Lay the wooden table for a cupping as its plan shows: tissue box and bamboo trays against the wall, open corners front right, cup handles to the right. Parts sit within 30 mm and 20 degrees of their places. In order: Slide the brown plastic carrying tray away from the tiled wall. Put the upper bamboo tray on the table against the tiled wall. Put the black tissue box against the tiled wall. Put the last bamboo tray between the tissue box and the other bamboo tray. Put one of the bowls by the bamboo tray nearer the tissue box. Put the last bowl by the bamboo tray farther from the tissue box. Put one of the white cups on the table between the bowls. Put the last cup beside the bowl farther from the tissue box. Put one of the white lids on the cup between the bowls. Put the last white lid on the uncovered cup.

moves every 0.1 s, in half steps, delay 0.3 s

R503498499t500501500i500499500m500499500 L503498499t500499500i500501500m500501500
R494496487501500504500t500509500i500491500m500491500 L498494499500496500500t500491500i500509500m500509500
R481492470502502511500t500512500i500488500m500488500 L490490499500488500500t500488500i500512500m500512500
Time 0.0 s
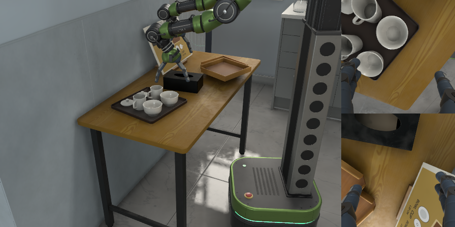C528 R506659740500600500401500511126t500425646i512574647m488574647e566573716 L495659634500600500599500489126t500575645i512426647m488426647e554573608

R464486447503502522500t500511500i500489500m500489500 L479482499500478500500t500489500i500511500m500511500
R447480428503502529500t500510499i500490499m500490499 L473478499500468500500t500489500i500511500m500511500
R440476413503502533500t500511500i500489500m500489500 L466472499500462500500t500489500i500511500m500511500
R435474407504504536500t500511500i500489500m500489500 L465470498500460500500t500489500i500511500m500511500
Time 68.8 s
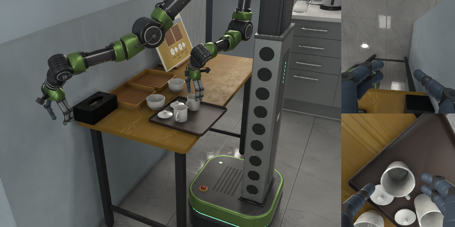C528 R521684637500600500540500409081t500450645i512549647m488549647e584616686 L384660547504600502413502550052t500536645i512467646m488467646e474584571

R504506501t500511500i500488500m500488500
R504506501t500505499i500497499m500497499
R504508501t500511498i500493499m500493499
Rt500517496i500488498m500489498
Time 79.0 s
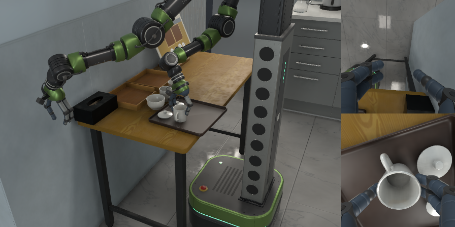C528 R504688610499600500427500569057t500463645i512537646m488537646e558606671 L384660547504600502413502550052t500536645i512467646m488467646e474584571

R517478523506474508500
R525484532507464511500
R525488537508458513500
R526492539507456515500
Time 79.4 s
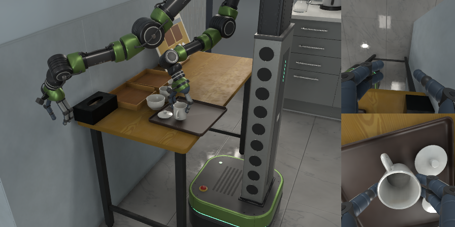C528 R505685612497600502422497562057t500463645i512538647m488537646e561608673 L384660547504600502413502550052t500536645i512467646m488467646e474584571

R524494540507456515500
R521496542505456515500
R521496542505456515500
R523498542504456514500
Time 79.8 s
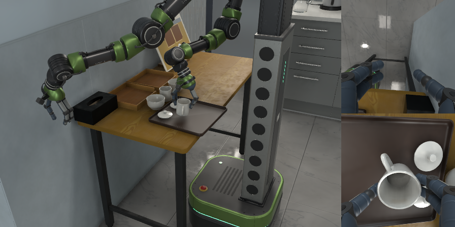C528 R509684619487599504409487539057t500463645i512538647m488537646e567611677 L384660547504600502413502550052t500536645i512467646m488467646e474584571

R523498542504456514500
R523498544502456513500
R521496543502454513500
R517496546500454513500
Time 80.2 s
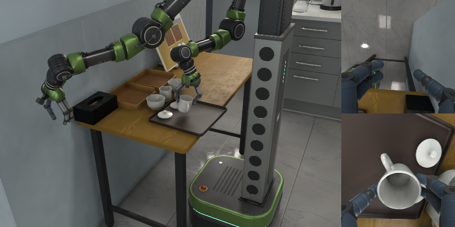C528 R512684626478597501403478513057t500463645i512538647m488537646e575614682 L384660547504600502413502550052t500536645i512467646m488467646e474584571

R516496546500454513500
R515496548500456511500
R512496549499456510500
R509496552499454508500
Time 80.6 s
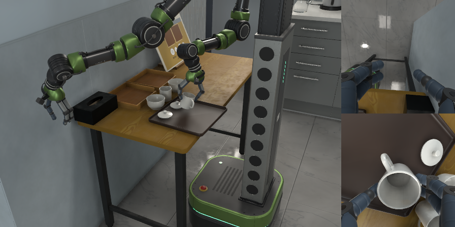C528 R515683634471595493406470485057t500463645i512538647m488537646e583616689 L384660547504600502413502550052t500536645i512467646m488467646e474584571

R509494554500454506500
R507494553501454504500
R506492555501454504500
R503492556503454503500
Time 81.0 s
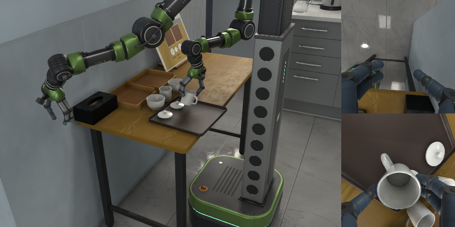C528 R517682643469594484416465459057t500463645i512538647m488537646e590617695 L384660547504600502413502550052t500536645i512467646m488467646e474584571

R503492558504452501500
R503492558507454498500
R502492560507454498500
R504492561510454497500
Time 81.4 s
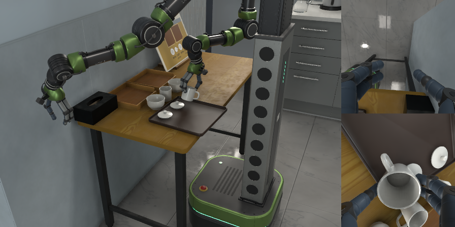C528 R517681653473593476431464437057t500463645i512538647m488537646e595618698 L384660547504600502413502550052t500536645i512467646m488467646e474584571

R506492561512454496500
R508492560515456495500
R512494562517456495500
R517496561519458494500
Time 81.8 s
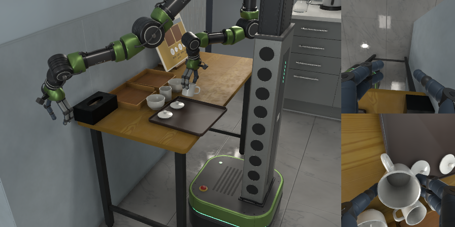C528 R518680663482595474452469418057t500463645i512538647m488537646e598617699 L384660547504600502413502550052t500536645i512467646m488467646e474584571

R521496560521458495500
R523498561523458495500
R525500562522458497500
R525502562522458497500
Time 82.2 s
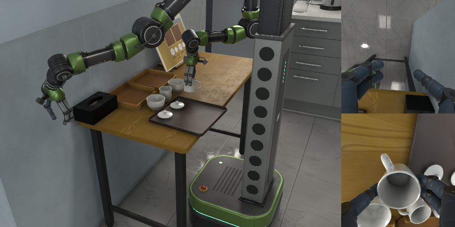C528 R520679675492598482475480405057t500463645i512538647m488537646e601617700 L384660547504600502413502550052t500536645i512467646m488467646e474584571

R524502564522458497500
R521504567520458498500
R515506567517458500500
R503510569511456500500
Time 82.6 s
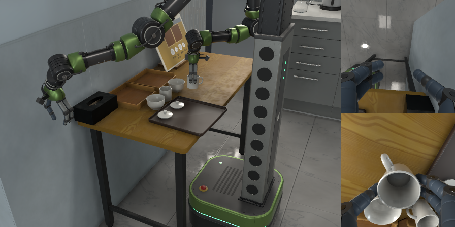C528 R525680686498600494501494400057t500463645i512538647m488537646e607617702 L384660547504600502413502550052t500536645i512467646m488467646e474584571

R492512569506454500500
R479512571500454500500
R468510572496454499500
R458508572497454497500
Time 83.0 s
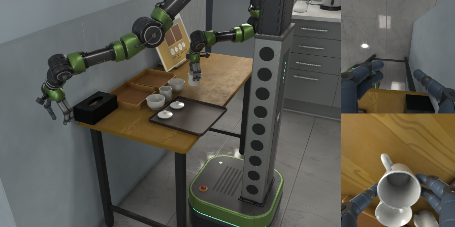C528 R525682698500600501528501404057t500463645i512538647m488537646e614615703 L384660547504600502413502550052t500536645i512467646m488467646e474584571

R453506573498456499500
R458502566501462503500
R468498554503470503500
R482498532503482503500
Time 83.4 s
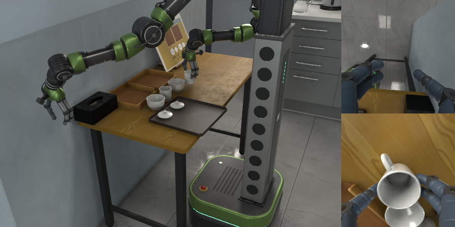C528 R519684711502600499554498416057t500463645i512538647m488537646e613616697 L384660547504600502413502550052t500536645i512467646m488467646e474584571

R493498514
hold
hold
hold
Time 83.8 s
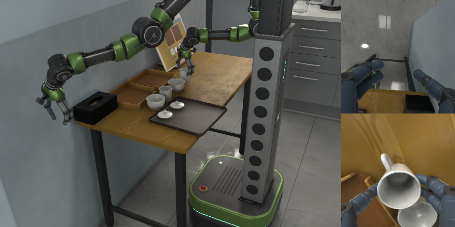C528 R514684718501600500565500424057t500463645i512538647m488537646e611616696 L384660547504600502413502550052t500536645i512467646m488467646e474584571

R503512499
R503524499
R502530501
R502526501
R502518501
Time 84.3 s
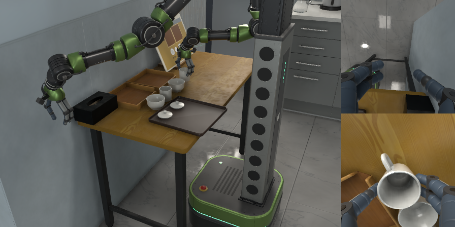C528 R514685718500600500565500424057t500463645i512538647m488537646e610616696 L384660547504600502413502550052t500536645i512467646m488467646e474584571

R502510501t500513498i500489498m500490498
Rt500504500i500496500m500497500
R502498501t500499500i500501500m500501500
R502496501t500498500i500502500m500502500
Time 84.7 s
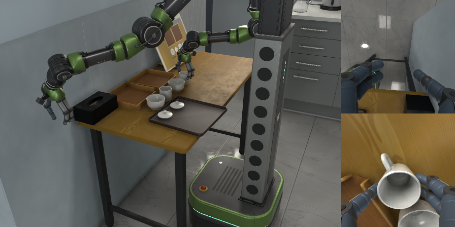C528 R514689718500600500565500424057t500463645i512538647m488537646e610616696 L384660547504600502413502550052t500536645i512467646m488467646e474584571

R502492501t500497500i500503500m500503500
R502482501t500496500i500504500m500504500
R503468497t500491500i500509500m500509500
R500454483i500507500m500507500
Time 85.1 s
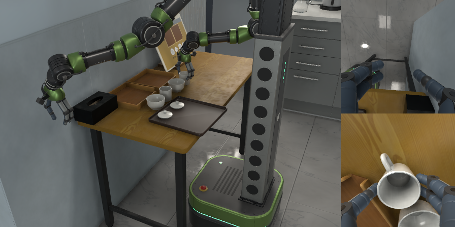C528 R514689718500600500565500424061t500461645i512540647m488539646e610616696 L384660547504600502413502550052t500536645i512467646m488467646e474584571

R496446464500498500500t500506500i500495500m500495500
R489448435t500513500i500488500m500488500
R484456407500496500500i500488500m500488500
R478472388t500512500i500488500m500488500
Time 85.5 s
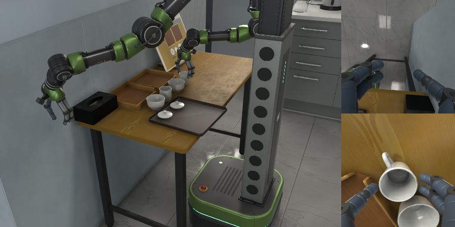C528 R514683717500600501565500424076t500453645i512547647m488546646e611616696 L384660547504600502413502550052t500536645i512467646m488467646e474584571

R477484379497496501500t500512500i500488500m500488500
R478492378497496501500t500510500i500488500m500488500
R479498378498496499500t500503499i500496499m500497499
R482502377498496499500t500502500i500497500m500498500
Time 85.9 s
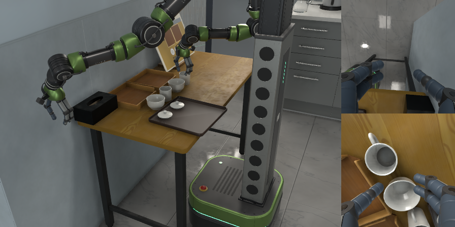C528 R510676700500600501567501425046t500469645i512532647m488532647e606617700 L384660547504600502413502550052t500536645i512467646m488467646e474584571

R484504378498494499500t500503499i500497499m500498499
R484506378t500509498i500492499m500492499
R484506378498494499500t500500501i500499500m500499500
R485506380t500505499i500495499m500496499
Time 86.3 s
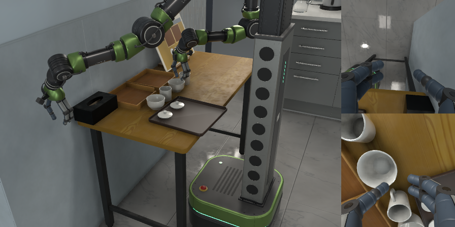C528 R506676678500600501569501427032t500476645i512525646m488525646e596617698 L384660547504600502413502550052t500536645i512467646m488467646e474584571

R488506383498494499500t500496502i500502501m500502501
R490504401m500501501
R493502423498496499500
R497500454
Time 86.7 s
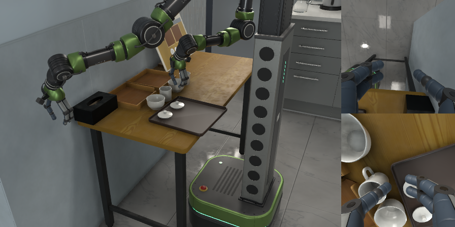C528 R502677656500600501571501429023t500480644i512520646m488520645e585617691 L384660547504600502413502550052t500536645i512467646m488467646e474584571

hold
R501500496
hold
hold
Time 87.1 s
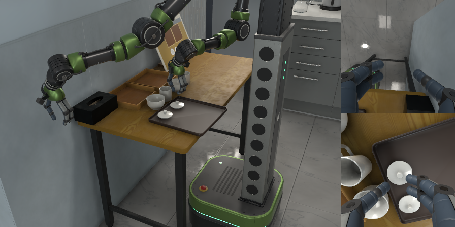C528 R501678643500600500572500431028t500477646i512522647m488522647e580616686 L384660547504600502413502550052t500536645i512467646m488467646e474584571

R501528503499500502500
R501556503
R503572503
R503566503t500505500i500495500m500496500
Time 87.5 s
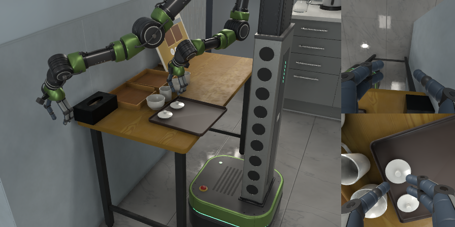C528 R501678643500600500572500431028t500477646i512522647m488522647e580616686 L384660547504600502413502550052t500536645i512467646m488467646e474584571

R504546501t500506500m500495500
R502524501t500506500i500495500m500495500
R502510501t500506500i500495500m500495500
R502506501t500506500i500495500m500495500
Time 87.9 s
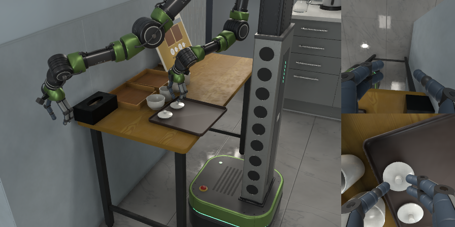C528 R501690643500600500572500431024t500479646i512520647m488520647e579615685 L384660547504600502413502550052t500536645i512467646m488467646e474584571

R502504501t500506500i500495500m500495500
R502504501t500506500i500494500m500495500
R502504501t500501500i500494500m500495500
R502504501t500502499i500499499m500499499
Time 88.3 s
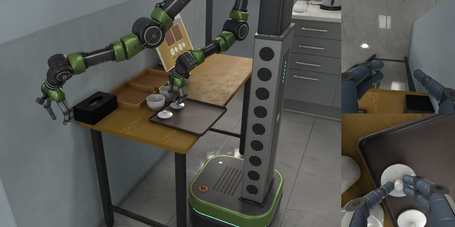C528 R501693643500600500572500431011t500486646i512514647m488514647e578615684 L384660547504600502413502550052t500536645i512467646m488467646e474584571

Rt500505497i500497498m500497498
R502500501t500509496i500495498m500495498
R501486503t500510496i500493498m500493498
R501472504
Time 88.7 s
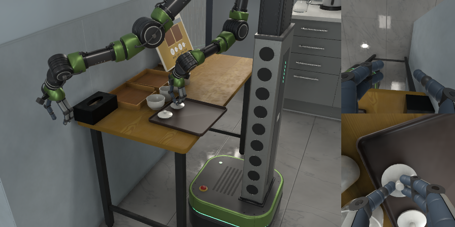C528 R501693643500600500572500431007t500488646i512512647m488512647e578615684 L384660547504600502413502550052t500536645i512467646m488467646e474584571

R495450513m500493497
R488432528
R476420549i500493497
R466422566
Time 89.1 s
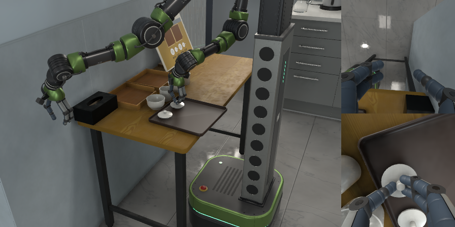C528 R500691643500600500572500431005t500490645i512511647m488512647e579616685 L384660547504600502413502550052t500536645i512467646m488467646e474584571

R452442581
R447464589
R452486583
R462496565
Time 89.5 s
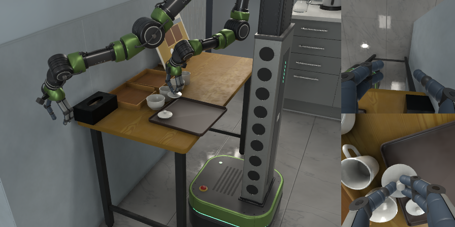C528 R495677652500600499572500431005t500490645i512511647m488512646e580616689 L384660547504600502413502550052t500536645i512467646m488467646e474584571

R478502539
R491500518
hold
hold
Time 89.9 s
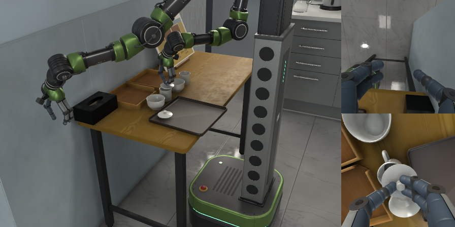C528 R487675666500600499572499431005t500490645i512511647m488512646e578616690 L384660547504600502413502550052t500536645i512467646m488467646e474584571

hold
R499510502
R499522504
R499528504
R501524503
